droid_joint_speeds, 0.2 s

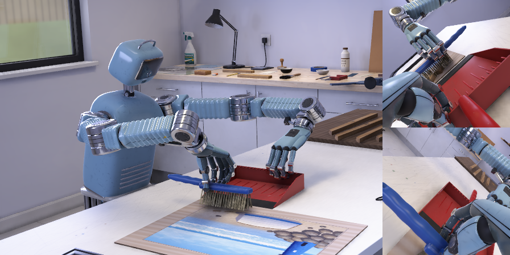R joints 96 60 -62 52 130 -94 -82, 629 -189 66, 5 -9 -99, -16 98 -10, 33, tips 16 60 129, 25 109 128, 6 109 128, -11 108 123, -28 106 106. L joints 102 40 -73 26 139 -88 -83, 691 82 39, -1 0 -100, 4 100 0, 0, tips 16 -79 125, 23 -94 126, 6 -93 126, -12 -90 121, -28 -92 106. Torso joints 220. Camera 1757 -1560 598, -64 74 -20, 76 65 -5

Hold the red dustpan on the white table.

[0.00, 0.00, -0.05, 0.57, 0.03, 0.40, 0.41, 0.84, 0.000, 0.000, 0.000, 0.000, 0.000, 0.000, 0.000, 0.000, 0.000, 0.000, 0.000, 0.000, 0.000, 0.000, 0.000, -0.01, 0.03, 0.00, 0.06, 0.00, 0.03, 0.01, 1.00, 0.000, 0.000, 0.000, 0.000, 0.000, 0.000, 0.000, 0.000, 0.000, 0.000, 0.000, 0.000, 0.000, 0.000, 0.000, 0.004]
